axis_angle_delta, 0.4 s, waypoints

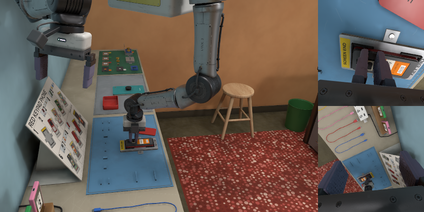R 527 168 517, 20 -3 -98, 52 -84 13, 94. L 94 -27 36, 3 -8 -100, -71 70 -7, 14. Base. Camera 879 695 771, -71 -52 -48, -60 80 2

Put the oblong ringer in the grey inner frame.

right position: 0.0 0.0 0.0
left position: -0.4 0.0 0.0; rotation: -0.46 0.87 -0.17 0.1; gripper: 1.1
base: 0.0 0.0 0.0
